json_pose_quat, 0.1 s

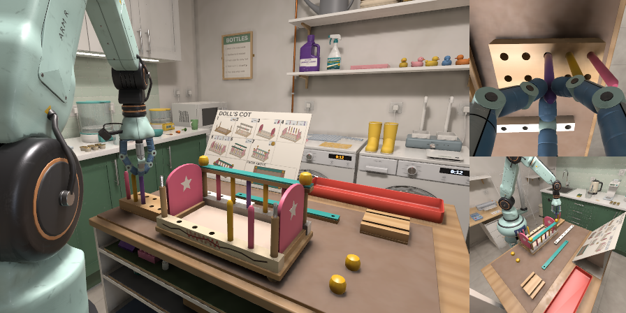R 363 284 140, 2 2 -100, 51 86 3, 7, tips 0 -9 146, 11 7 147, -11 6 146. Base. Camera -90 -329 354, 81 54 -24, 55 -84 -1
{"arm": {"position": [0.363, 0.284, 0.140], "rotation": [0.007, 0.262, 0.965, 0.014], "gripper": 0.007, "thumb": [0.000, -0.009, 0.146], "index": [0.011, 0.007, 0.147], "middle": [-0.011, 0.006, 0.146]}, "base": [0.000, 0.000, 0.000]}

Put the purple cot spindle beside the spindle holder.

{"arm": {"position": [0.363, 0.284, 0.134], "gripper": 0.000, "thumb": [0.000, -0.004, 0.144], "index": [0.001, 0.003, 0.142], "middle": [-0.002, 0.003, 0.142]}}
